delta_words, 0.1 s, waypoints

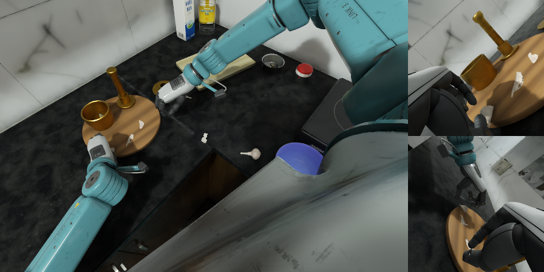R -115 496 410, -28 96 2, -88 -25 -41, 0, tips 15 36 124, 16 58 126, 6 44 74. L -298 552 296, -24 90 35, 51 43 -74, 10, tips 18 -29 107, 17 -65 108, 6 -43 74. Base. Head -37 57. Camera 584, 0 84 54, 100 0 0

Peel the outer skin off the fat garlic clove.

R right 0 ccw 1 open 1t500500500i500499499m500500500 L down 12 away 1 tipaway 0 open 1t500500500i500501500m500500500 B500500500 E499500
